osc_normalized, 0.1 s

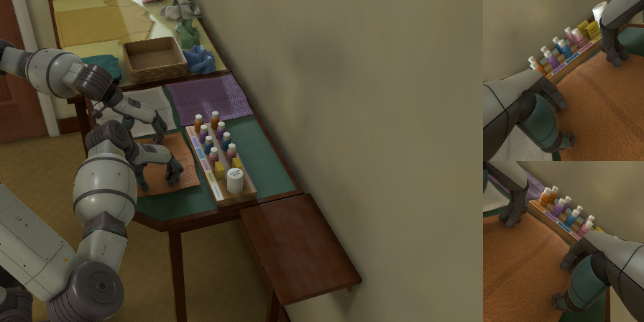R 546 -19 25, 3 0 -100, 99 14 3, 52, tips 21 22 153, 30 94 155, 6 94 154. L 548 167 23, 2 -1 -100, -99 14 -2, 52, tips 21 -22 153, 30 -94 154, 6 -94 154. Base. Camera 379 -1128 1134, 26 68 -68, 94 -33 3

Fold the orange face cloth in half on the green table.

[-0.001, 0.000, -0.007, 0.000, 0.000, 0.000, 0.13, 0.000, 0.000, 0.000, 0.000, 0.000, 0.000, 0.000, 0.000, 0.000, 0.001, -0.001, -0.005, 0.000, 0.000, 0.000, 0.13, 0.000, 0.000, 0.000, 0.000, 0.000, 0.000, 0.000, 0.000, 0.000, 0.000, 0.000, 0.000]
